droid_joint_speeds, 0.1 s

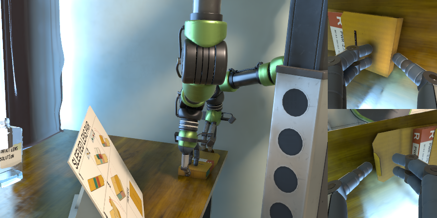R joints -9 -9 81 -18 -68 -102, 359 -155 788, -18 34 -92, -42 82 39, 31, tips 0 -24 146, 12 23 146, -12 24 146. L joints -43 -14 84 -6 -87 -19, 279 24 782, 18 -35 -92, -42 82 -39, 31, tips 0 24 146, 12 -24 147, -12 -24 147. Torso joints 795. Base. Camera -575 942 1272, 71 -66 -23, -67 -74 4

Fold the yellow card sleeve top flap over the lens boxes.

[0.15, 0.04, -0.10, 0.19, 0.08, -0.21, 0.76, 0.000, 0.000, 0.000, 0.000, 0.000, 0.000, 0.000, 0.000, 0.000, 0.00, 0.00, 0.00, 0.00, 0.00, 0.00, 0.78, 0.000, 0.000, 0.000, 0.000, 0.000, 0.000, 0.000, 0.000, 0.000, 0.000, 0.000, 0.000, 0.00]
